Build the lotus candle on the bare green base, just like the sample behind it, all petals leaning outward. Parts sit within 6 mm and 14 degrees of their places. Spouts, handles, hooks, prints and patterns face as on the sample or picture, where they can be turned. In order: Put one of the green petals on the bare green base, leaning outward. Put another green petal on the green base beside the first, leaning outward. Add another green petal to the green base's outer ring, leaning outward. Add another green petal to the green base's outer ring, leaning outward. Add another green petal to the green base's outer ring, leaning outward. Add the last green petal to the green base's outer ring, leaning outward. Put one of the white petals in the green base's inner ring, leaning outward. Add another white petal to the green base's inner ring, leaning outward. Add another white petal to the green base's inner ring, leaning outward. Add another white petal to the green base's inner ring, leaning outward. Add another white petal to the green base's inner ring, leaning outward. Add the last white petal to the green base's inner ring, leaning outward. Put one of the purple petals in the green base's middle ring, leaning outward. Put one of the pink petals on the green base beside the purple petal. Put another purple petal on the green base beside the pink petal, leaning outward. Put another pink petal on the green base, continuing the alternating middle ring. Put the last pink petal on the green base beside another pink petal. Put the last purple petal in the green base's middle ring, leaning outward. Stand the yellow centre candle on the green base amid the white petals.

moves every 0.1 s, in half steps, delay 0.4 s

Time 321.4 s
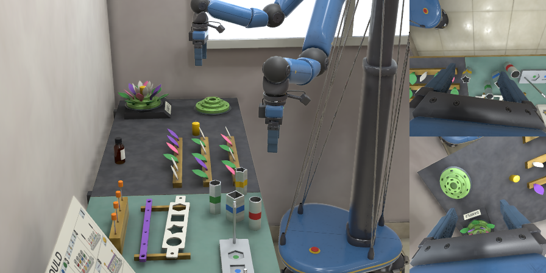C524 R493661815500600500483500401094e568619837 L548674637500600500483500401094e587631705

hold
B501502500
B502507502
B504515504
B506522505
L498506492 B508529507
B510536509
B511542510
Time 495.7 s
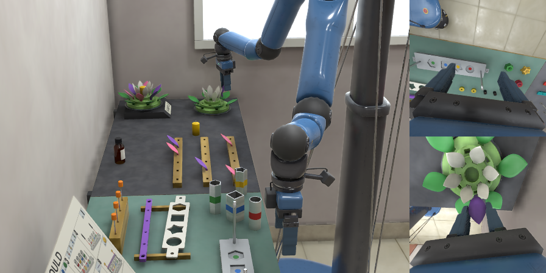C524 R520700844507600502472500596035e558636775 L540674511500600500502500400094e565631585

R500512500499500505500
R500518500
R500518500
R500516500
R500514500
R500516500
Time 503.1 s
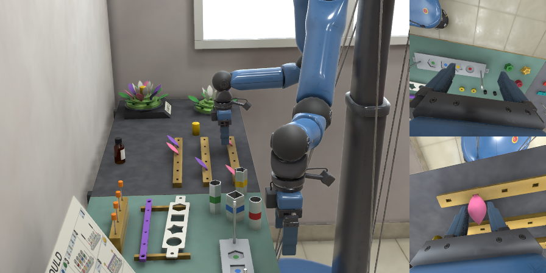C524 R515714733504600500503500400042e591645742 L540674511500600500502500400094e565631585

R500500500500500500497
hold
hold
hold
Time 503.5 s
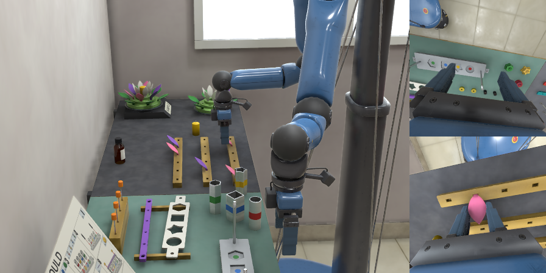C524 R515714733504600501503500400037e591645742 L540674511500600500502500400094e565631585

hold
R500486500
R500466500
R500438500498502501500
R501416502498508501500
R500402504500520504500
R498398515500534507500
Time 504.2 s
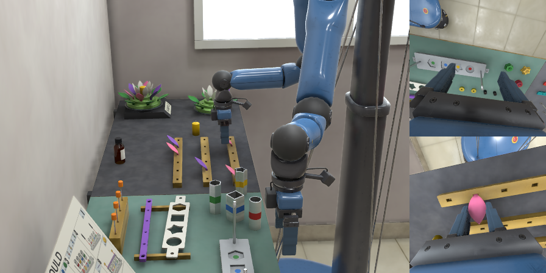C524 R515712733504600501503500400036e591645742 L540674511500600500502500400094e565631585

R497418546500540507500
R495442577502542508500
R492468605502544508500
R492488623501548509500
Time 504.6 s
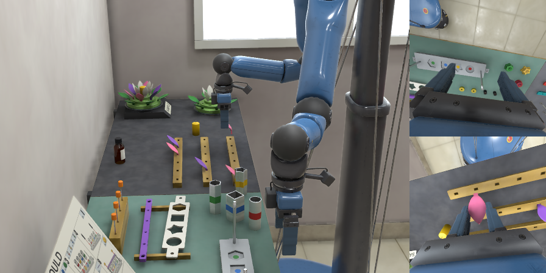C524 R515695733501600500495500400036e593645742 L540674511500600500502500400094e565631585

R491498631502550508500
R491500633504550507500
R491500633506548506500
R492502632505548504500
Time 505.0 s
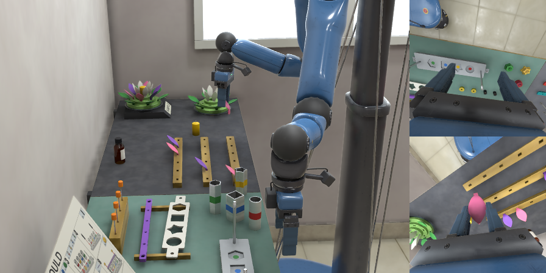C524 R513681748495600500465499406036e593645739 L540674511500600500502500400094e565631585

R494502631505550504500
R493500634504550502500
R493500634503550501500
R495500633503550501500
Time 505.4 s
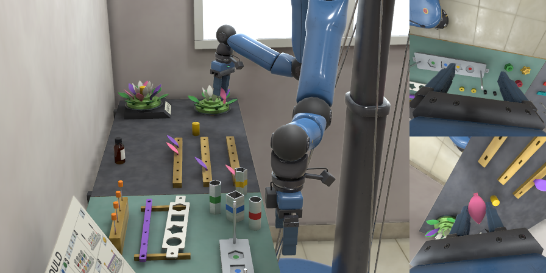C524 R511681777490599504433497426036e584645738 L540674511500600500502500400094e565631585

R496500630504550500500
R495500633503550498500
R497500632502548496500
R497504628501548497500
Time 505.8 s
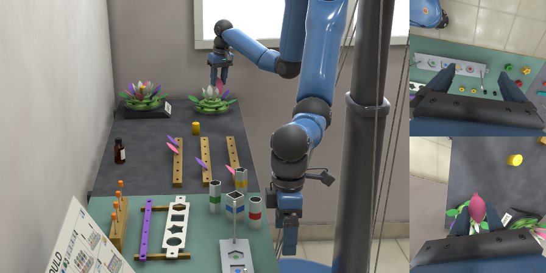C524 R510681806491599509411496455036e571645748 L540674511500600500502500400094e565631585

R497522616501546497500
R498540599502542496500
R500560563501530497500
R498572529502516499500
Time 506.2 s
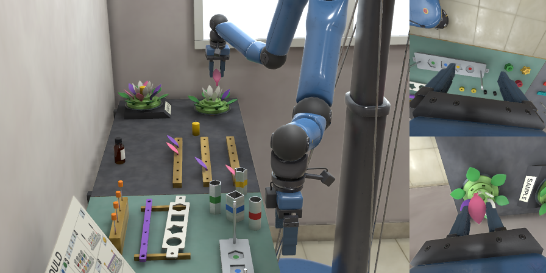C524 R509681834496599513400498491036e560640765 L540674511500600500502500400094e565631585

R501562509502508499500
R501542502
R500522500
hold
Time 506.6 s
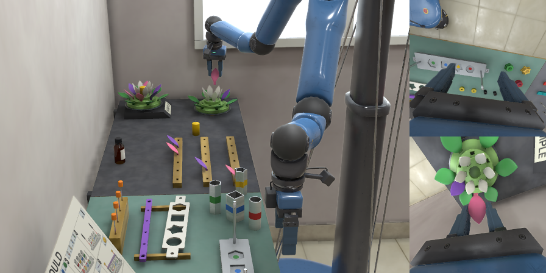C524 R509690855503599513402500520036e552632781 L540674511500600500502500400094e565631585

hold
hold
R500506500499498503500
R500514500
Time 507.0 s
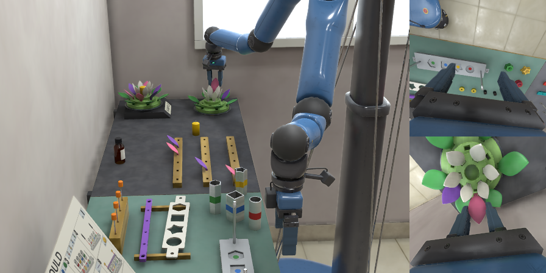C524 R509700856504599513403501524036e551630783 L540674511500600500502500400094e565631585

R500518500
R500518500
R500518500
R500514500
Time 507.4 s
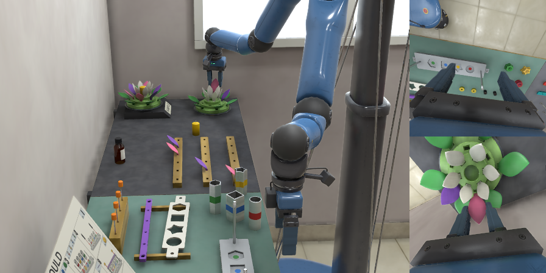C524 R509701856503599513403500523036e551630782 L540674511500600500502500400094e565631585

R500516500
R499518498
R499520498
R499520498
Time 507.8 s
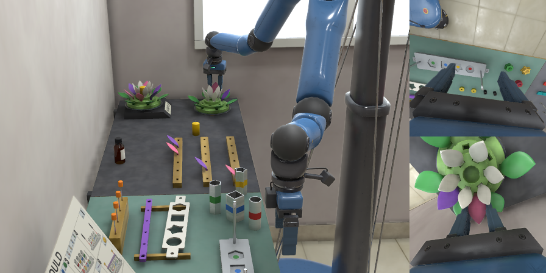C524 R509705856503599513403500523036e551630783 L540674511500600500502500400094e565631585

R499514498
hold
R500512496498500501500
hold
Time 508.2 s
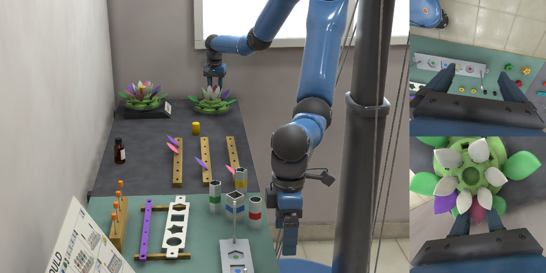C524 R508708856503599513403499523036e550629784 L540674511500600500502500400094e565631585

hold
R500510500491500501500
R500508504482498501509
R499504505484498500500
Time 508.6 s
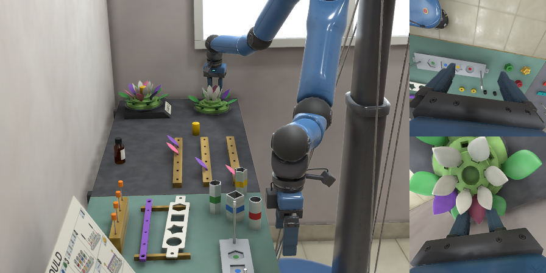C524 R509708856502599513403499523036e550629785 L540674511500600500502500400094e565631585

R499502503
R499502503498500501500
R501498502
hold
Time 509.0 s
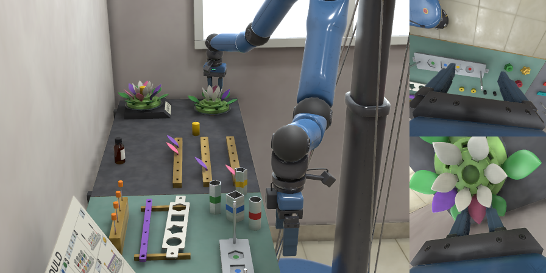C524 R508709857502600505402500522036e548626789 L540674511500600500502500400094e565631585

hold
hold
hold
hold
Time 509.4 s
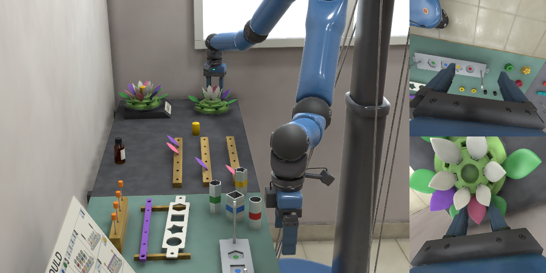C524 R508709857502600503402501522045e547623791 L540674511500600500502500400094e565631585

hold
R499482498
R499460498500500500504
R501436497500498500500
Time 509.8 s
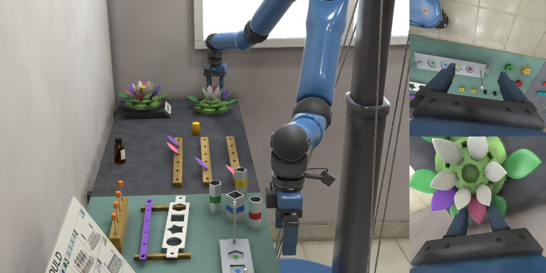C524 R509709857501600503402501522045e547624791 L540674511500600500502500400094e565631585

R499420491500494500500
R490424467497484499500
R479440441497472499500
R469464412497462499500
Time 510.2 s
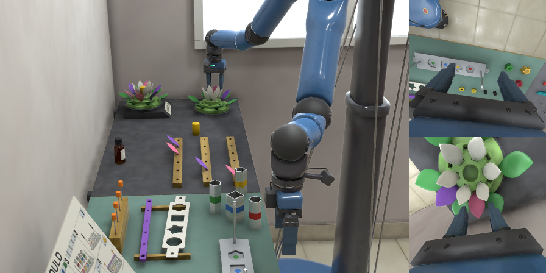C524 R508703857501600503402501522045e548625789 L540674511500600500502500400094e565631585

R462484392497456499500
R459494385497454499500
R460498382497454499500
R460502382497454499500
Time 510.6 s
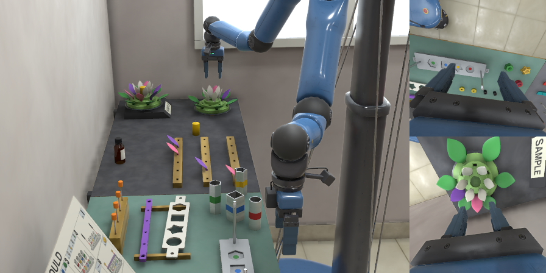C524 R505688848501600503400500506049e551630782 L540674511500600500502500400094e565631585

R461502384497456499500
R459502385497456499500
R459502385497454499500
R461502384497454499500
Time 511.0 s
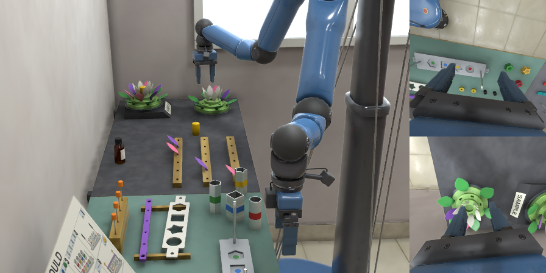C524 R496687822500600502404501472049e553637768 L540674511500600500502500400094e565631585

R459500385497456499500
R459500385497456499500
R459500385497456499500
R460500386497456499500
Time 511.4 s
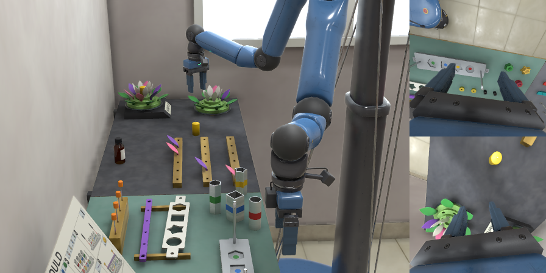C524 R487687797500600501419501441049e554641756 L540674511500600500502500400094e565631585

R460500386497454499500
R459500385496454498500
R459502385498456497500
R460512389499456498500
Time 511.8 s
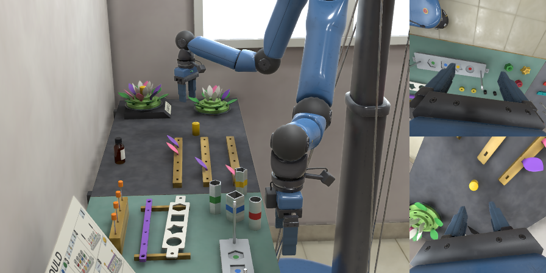C524 R479687771501600500444501417049e554642749 L540674511500600500502500400094e565631585

R463526399497458499500
R475546426497464499500
R485560455498470501500
R493556481498482501500
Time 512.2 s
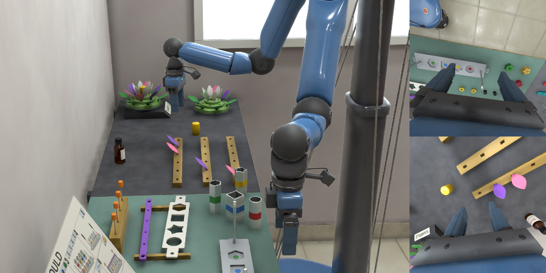C524 R470687746503600500475501403049e548640743 L540674511500600500502500400094e565631585

R498542497498492501500
R499522503
R501506502500500500500
hold
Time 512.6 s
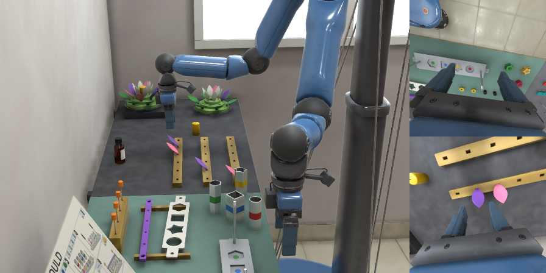C524 R465698731504600501501501400049e543638738 L540674511500600500502500400094e565631585

hold
R500514500
R500532500
R500542500
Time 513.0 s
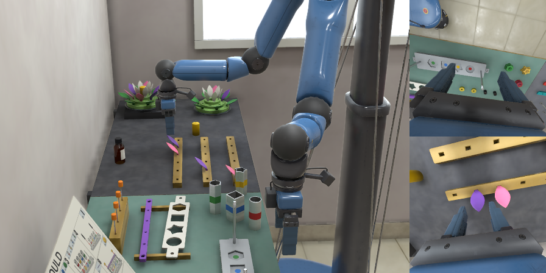C524 R465702731504600500503500400049e542638738 L540674511500600500502500400094e565631585

R500544500501502502500
R498534501
R500520500
R500510500
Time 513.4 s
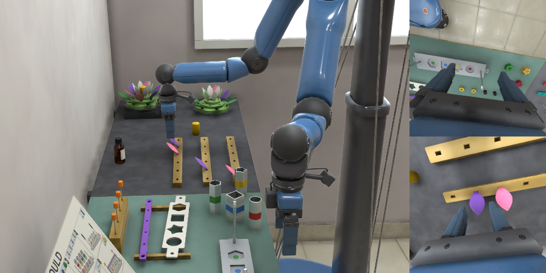C524 R465707731504600500503500400049e542638738 L540674511500600500502500400094e565631585

hold
hold
R501498502498500501497
R501498502500500500496
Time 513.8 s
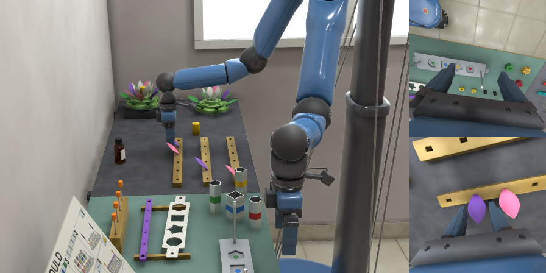C524 R465714731503600501502501400049e540637737 L540674511500600500502500400094e565631585

R500500500
hold
R500500500500500500497
hold
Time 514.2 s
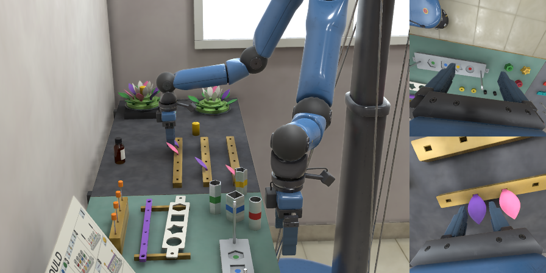C524 R465714731503600500502500400049e541637737 L540674511500600500502500400094e565631585

R500498500498500501497
hold
R503500501500500500497
hold
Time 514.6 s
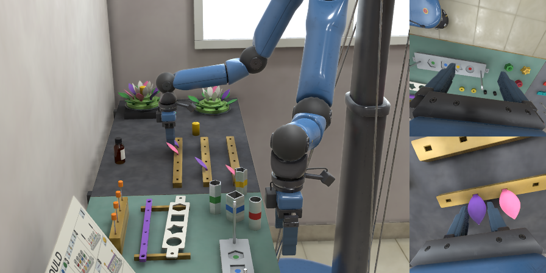C524 R465714731503600501502501400042e540637737 L540674511500600500502500400094e565631585

R500500500500500500497
hold
hold
hold
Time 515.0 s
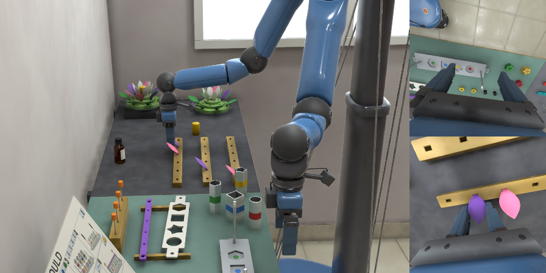C524 R465714731503600500502500400037e541637737 L540674511500600500502500400094e565631585

hold
R500486500
R500470500
R500446500
R501424502
R501408502500506500500
R502402508501514502500
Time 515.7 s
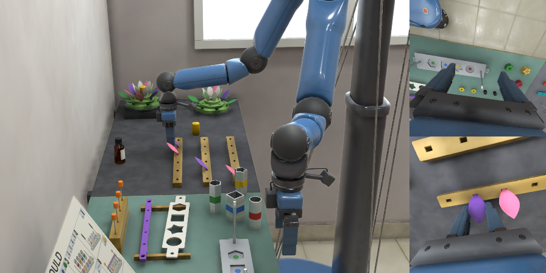C524 R465713731503600500502500400036e541637738 L540674511500600500502500400094e565631585

R507414531499516503500
R513434557499516503500
R520460586501518502500
R525482609501518502500
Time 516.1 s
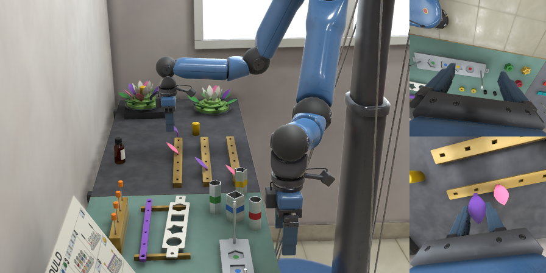C524 R465697731502600500500500400036e543638738 L540674511500600500502500400094e565631585

R527494616500520504500
R527498616500520504500
R529500615502518503500
R527500616503520505500
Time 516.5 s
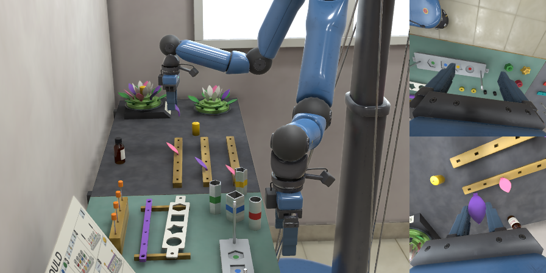C524 R467682743500600500487500401036e546639741 L540674511500600500502500400094e565631585

R527500616503520505500
R527500616504520502500
R525500617504520502500
R525500617502518503500
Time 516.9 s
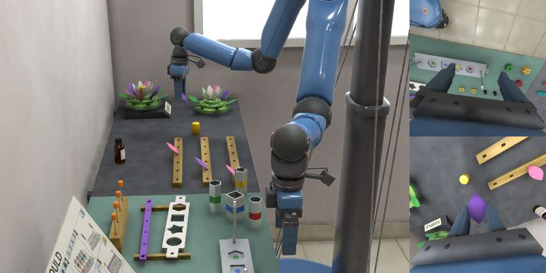C524 R474681769497600500473499404036e550641748 L540674511500600500502500400094e565631585

R527500616502518503500
R527500616505520504500
R527498616505520504500
R527498616504520502500
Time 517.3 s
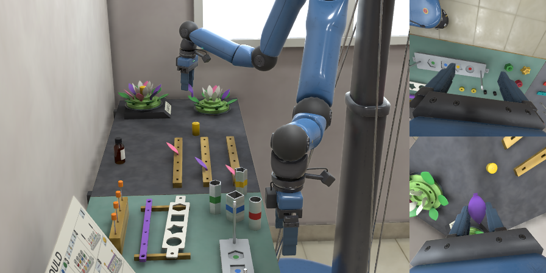C524 R479681795494600502459500409036e551640756 L540674511500600500502500400094e565631585

R527502616504520502500
R526510615505518504500
R521526599502518503500
R518544578502516503500
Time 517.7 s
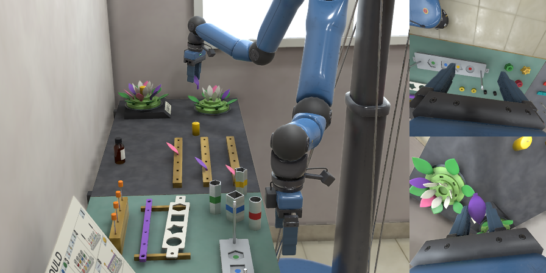C524 R486681820491600505446499416036e550637766 L540674511500600500502500400094e565631585

R510562545504510502500
R503568517503504501500
R499556503
R499538498
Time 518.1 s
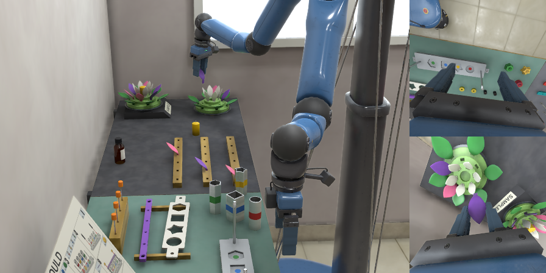C524 R491684845490599508434499425036e548631779 L540674511500600500502500400094e565631585

R499518498
hold
hold
R499506498497500499500
